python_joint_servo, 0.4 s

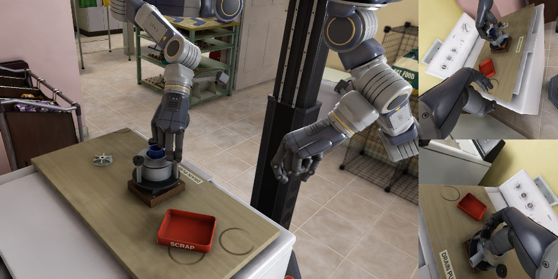R joints 20 88 -105 98 55 -51 56, 474 41 143, 0 0 -100, 79 61 0, 18, tips 15 30 124, 24 63 126, 6 62 125, -10 40 64, -21 39 57. L joints 92 42 -68 117 73 -95 -35, 366 294 172, 0 0 -100, -71 70 0, 27, tips 15 -26 124, 24 -68 125, 6 -68 125, -10 -40 66, -21 -39 59. Torso joints 724. Base. Camera 913 550 567, -64 -59 -49, -71 70 7
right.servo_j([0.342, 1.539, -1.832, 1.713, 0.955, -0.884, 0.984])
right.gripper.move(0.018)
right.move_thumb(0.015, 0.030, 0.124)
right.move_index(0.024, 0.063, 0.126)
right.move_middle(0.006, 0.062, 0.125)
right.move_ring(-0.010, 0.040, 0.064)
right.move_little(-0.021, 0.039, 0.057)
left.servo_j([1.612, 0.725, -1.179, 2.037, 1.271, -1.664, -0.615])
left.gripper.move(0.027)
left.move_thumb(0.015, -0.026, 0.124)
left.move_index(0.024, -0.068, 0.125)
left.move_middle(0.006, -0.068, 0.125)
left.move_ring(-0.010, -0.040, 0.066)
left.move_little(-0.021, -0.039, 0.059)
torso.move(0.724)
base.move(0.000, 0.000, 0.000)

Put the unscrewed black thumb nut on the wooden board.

right.servo_j([0.408, 1.547, -1.823, 1.577, 1.537, -0.673, 0.006])
right.gripper.move(0.003)
right.move_thumb(0.016, 0.039, 0.122)
right.move_index(0.023, 0.056, 0.124)
right.move_middle(0.006, 0.057, 0.123)
right.move_ring(-0.010, 0.040, 0.059)
right.move_little(-0.020, 0.040, 0.054)
left.servo_j([1.609, 0.728, -1.176, 2.038, 1.273, -1.665, -0.612])
left.gripper.move(0.028)
left.move_index(0.024, -0.069, 0.125)
left.move_middle(0.007, -0.069, 0.125)
left.move_little(-0.021, -0.040, 0.059)
